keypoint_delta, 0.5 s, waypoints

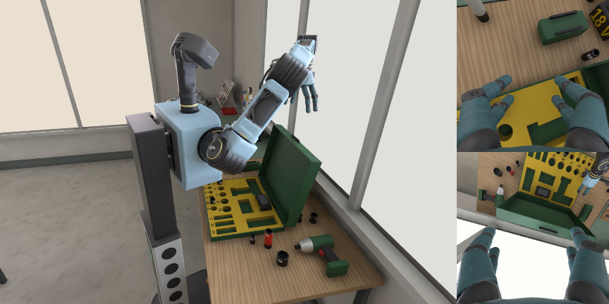R 283 279 970, 0 100 0, -48 0 88, 112, tips 19 -66 131, 19 66 131, -19 66 131, -19 -66 131. L 18 721 1208, 18 88 45, 98 -13 -14, 64, tips 18 40 130, 19 -40 131, -19 -40 131, -19 40 131. Base. Camera 812, 0 45 89, 100 1 0

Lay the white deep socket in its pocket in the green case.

R500500500499500500499500500 L377556622522446554520425589t500500500i500499500m500500500r500500500 B500500500
